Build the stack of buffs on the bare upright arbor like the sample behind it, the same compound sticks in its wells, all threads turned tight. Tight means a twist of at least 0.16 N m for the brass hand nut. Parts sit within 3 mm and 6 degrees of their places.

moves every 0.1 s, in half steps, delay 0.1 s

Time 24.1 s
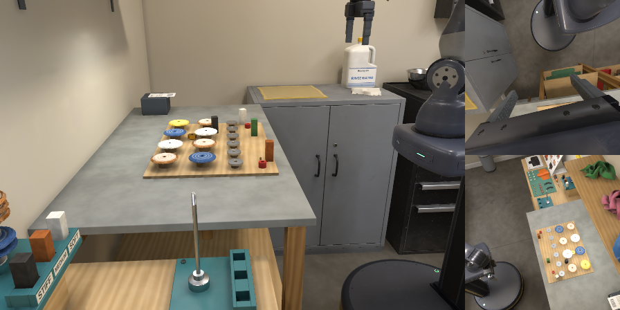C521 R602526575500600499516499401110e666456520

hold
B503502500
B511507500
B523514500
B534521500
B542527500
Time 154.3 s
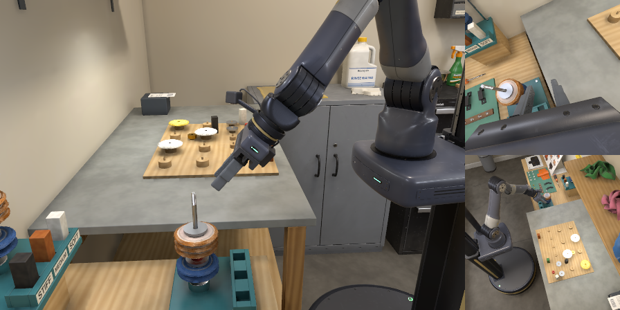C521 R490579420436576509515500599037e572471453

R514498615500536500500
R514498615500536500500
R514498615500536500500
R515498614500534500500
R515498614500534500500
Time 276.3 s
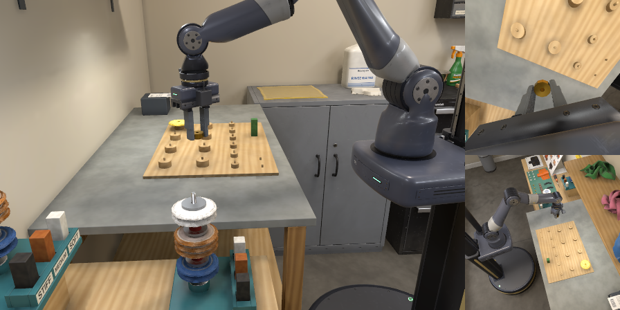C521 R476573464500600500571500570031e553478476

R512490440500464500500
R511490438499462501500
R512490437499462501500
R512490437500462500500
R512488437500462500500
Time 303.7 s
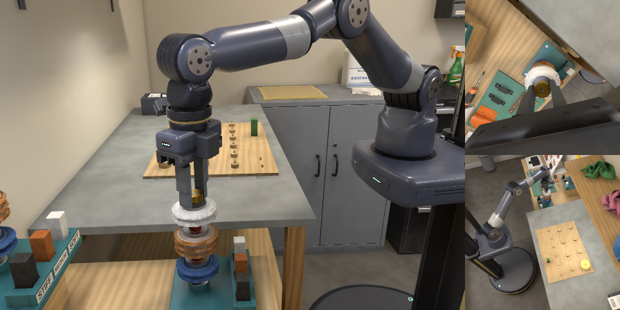C521 R482575388500600500563500578031e549501438

R503498503500612500500
R503498503500612500500
R503496503499610501500
R503496503499612501500
R503496503499614501500
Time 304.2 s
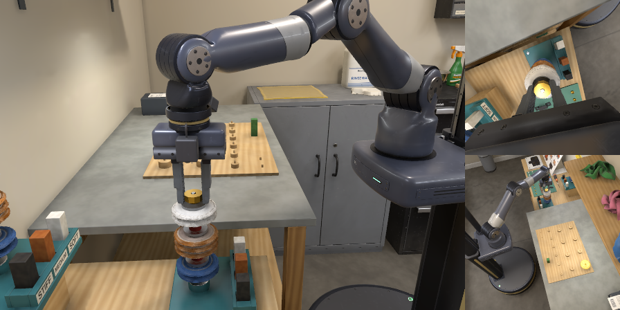C521 R482575388500600500597500476031e549501438

R503496503499612501500
R503496503499610501500
R503496503499612501500
R503496503499612501500
R503496503500612500500
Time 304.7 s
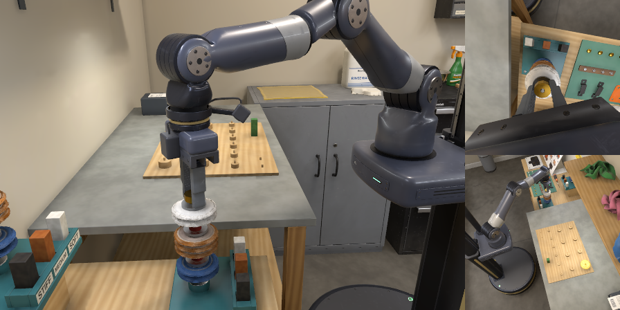C521 R482575388500600500528500404031e549501438

R503496503500610500500
R503496503499612501500
R503496503499612501500
R503496503499612501500
R503496503499610501500
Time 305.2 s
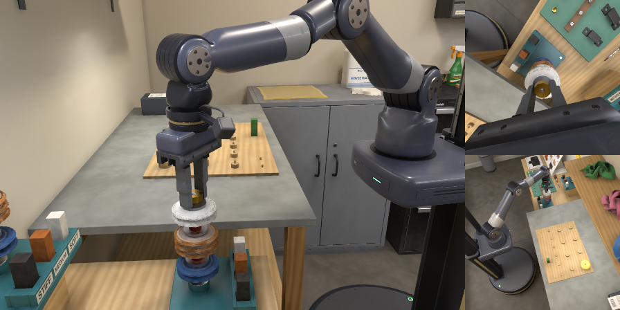C521 R482575388500600500432500427031e549501438

R503496503499610501500
R503496503499612501500
R503496503499614501500
R503496503499612501500
R503496503499612501500
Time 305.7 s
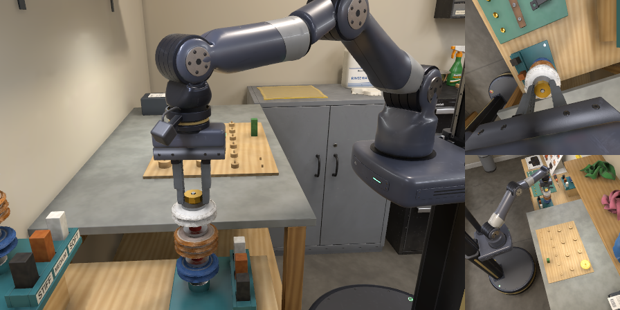C521 R482576388500600500402500521031e549502438

R503496503499604501500
R503496503499566501500
hold
R503496503500504500500
hold
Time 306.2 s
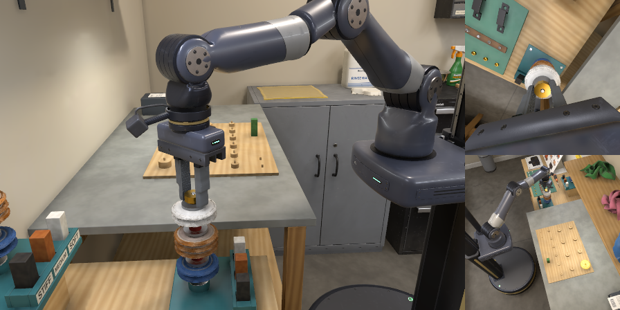C521 R482576388500600500425500566031e549501438

hold
R503496503500498500510
hold
hold
hold
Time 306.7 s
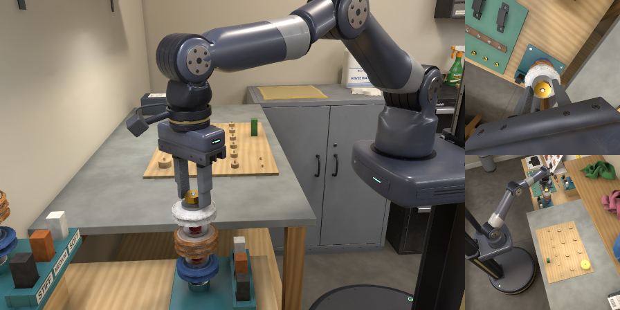C521 R482575388500600500425500566041e549501438

R501498501500494500500
R501498501500458500500
R501498501500420500500
R501498501500402500500
R503498503500398500500
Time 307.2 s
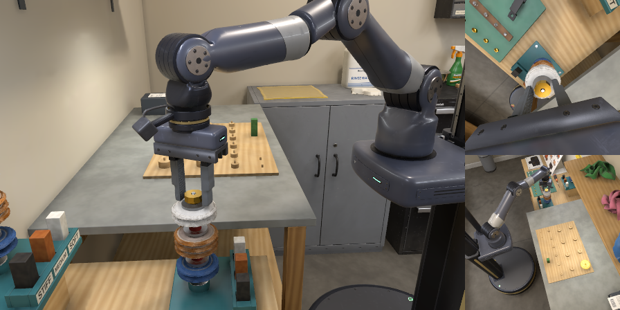C521 R482575388500600500405500532041e549501438

R503498503500396500500
R503498503500398500500
R500498503500400500500
R500496503500398500500
R501498501500398500500
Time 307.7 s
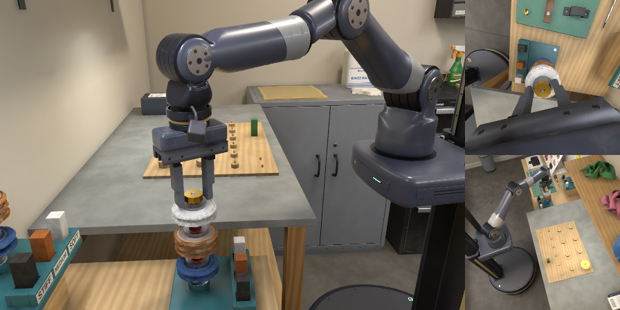C521 R482575388500600500419500442041e549501438

R503498503500398500500
R503498503500398500500
R501496501500398500500
R501498501500396500500
R503498503500398500500
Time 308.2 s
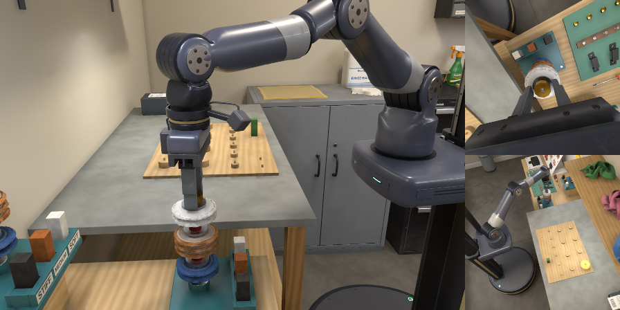C521 R482575387500600500510500400041e549501438

R503498503500398500500
R501498501500406500500
R501498501500440500500
R501498504501478501500
hold
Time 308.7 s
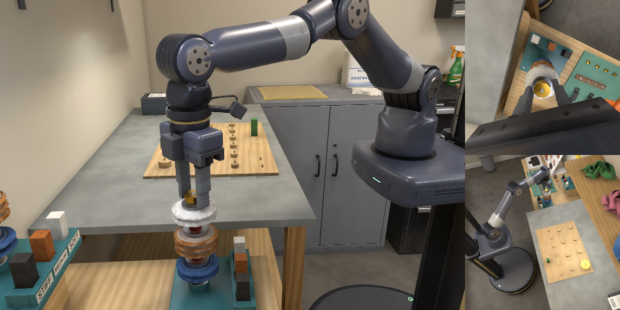C521 R482575388500600500568500427041e549501438

R501496501500500500477
hold
hold
hold
R503500503500506500500
